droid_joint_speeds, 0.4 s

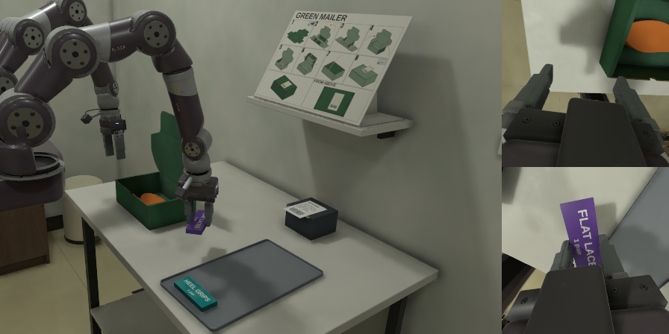R joints 10 37 26 101 39 12 -91, 444 -227 107, 12 11 -99, 69 -73 0, 41. L joints 21 39 14 106 22 26 -41, 418 285 146, 1 -17 -99, 0 -99 17, 94. Torso joints 770. Base. Camera -112 -1125 632, 59 74 -33, 79 -61 5

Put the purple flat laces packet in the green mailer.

[-0.45, 0.24, -0.52, 0.33, -0.06, -0.24, 1.16, 0.59, 0.00, -0.01, 0.02, -0.01, 0.00, 0.00, 0.00, 0.00, 0.000, 0.000, 0.000, 0.000]
